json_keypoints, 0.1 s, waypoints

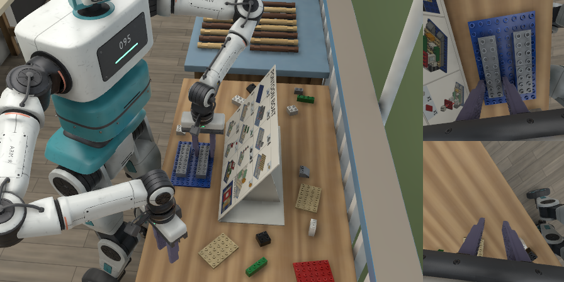R 400 -279 83, 0 0 -100, -92 40 0, 39. L 302 118 26, -2 7 -100, -94 -35 0, 39. Base. Camera 769 -745 1067, -32 63 -71, 90 44 -1
{"right": {"points": [399.4, -279.0, 202.9, 426.8, -290.6, 82.9, 372.3, -266.8, 82.9]}, "left": {"points": [304.5, 109.7, 145.7, 274.0, 107.3, 25.9, 329.7, 128.2, 26.0]}, "base": [0.0, 0.0, 0.000]}

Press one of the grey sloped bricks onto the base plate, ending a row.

{"right": {"points": [398.7, -279.8, 202.6, 427.2, -290.6, 82.7, 371.7, -266.5, 82.6]}, "left": {"points": [302.9, 112.0, 167.6, 271.3, 109.4, 48.0, 328.0, 130.6, 47.9]}, "base": [-0.6, 0.0, 0.000]}
